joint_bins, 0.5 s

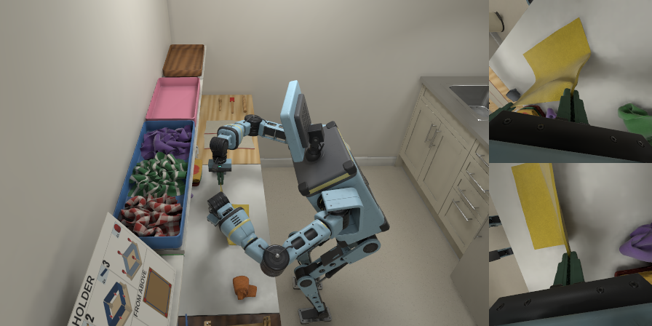R joints 127 30 -82 90 98 -92 -28, 553 -109 160, -1 15 -99, 100 -2 -2, 3. L joints 113 39 -67 94 99 -88 -165, 554 139 157, -1 -42 -91, 64 69 -33, 3. Torso joints 316. Base. Camera 518 1239 1348, -5 -78 -62, -100 5 2

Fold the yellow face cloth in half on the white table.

127 130 128 134 126 129 132 10 126 131 128 133 127 130 130 10 128 128 128 128
